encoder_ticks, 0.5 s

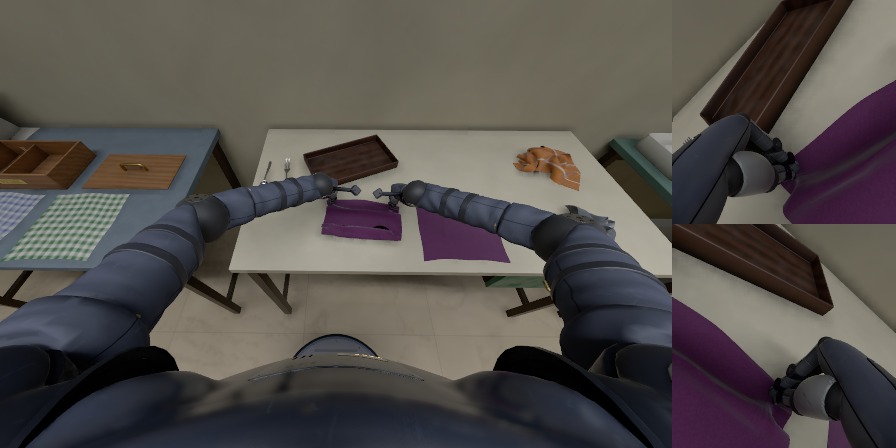R joints 58 36 -89 75 31 -46 68, 626 -212 855, 0 0 -100, 100 -4 0, 0, tips 15 46 125, 24 49 125, 6 47 125, -10 42 57, -22 41 52. L joints 61 9 -93 56 34 -46 64, 653 16 855, 0 0 -100, -99 13 0, 0, tips 16 -47 125, 24 -50 125, 7 -48 125, -10 -41 57, -22 -41 51. Torso joints 825. Base. Head 0 57. Camera 117 0 1523, 54 0 -84, 0 -100 0
2707,2459,1037,2906,2401,1528,2816,0,15,46,125,24,49,125,6,47,125,-10,42,57,-22,41,52,2748,2149,991,2681,2439,1526,2773,0,16,-47,125,24,-50,125,7,-48,125,-10,-41,57,-22,-41,51,825,0,0,2048,2048,2700

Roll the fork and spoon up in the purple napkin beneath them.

2719,2422,1041,2823,2444,1559,2765,0,18,76,110,19,33,119,4,34,117,-10,43,55,-21,41,52,2752,2091,1005,2552,2493,1573,2694,0,19,-76,110,19,-35,119,5,-34,117,-11,-44,55,-22,-42,51,825,0,0,2048,2048,2700
